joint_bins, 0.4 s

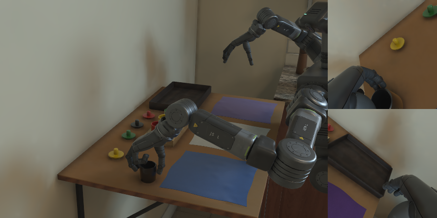R joints 117 56 -75 117 -94 88 -131, 453 -194 1084, 0 0 -100, 97 22 0, 96, tips 15 -12 123, 21 106 124, 4 106 125, -13 107 122, -28 104 102. L joints -54 76 77 99 80 -69 8, 390 599 939, 0 0 -100, -97 -22 0, 57, tips 15 -11 124, 23 -82 125, 7 -82 125, -10 -40 66, -21 -40 59. Torso joints 211. Base. Camera -210 1457 1531, 50 -79 -36, -84 -54 1

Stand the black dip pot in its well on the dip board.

128 128 128 128 128 128 128 255 128 128 128 128 128 128 128 128 128 128 128 128 128 128 128 128 128 128 128 128 128 128 114 128 124 128 128 133 128 128 133 128 128 128 128 128 128 128 128 128 128 128
